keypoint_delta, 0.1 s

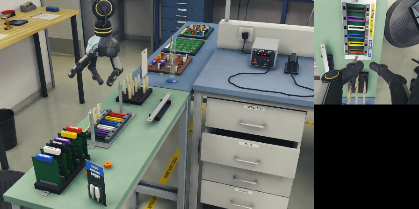R -195 570 1301, -3 100 1, -94 -3 33, 13, tips 0 -19 176, 30 123 158, 0 17 178, -30 123 158. Camera 1470, 0 46 89, 100 0 0

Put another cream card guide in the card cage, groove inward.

R516500552507500497498500500t500500500i500501499m500500500r500501499
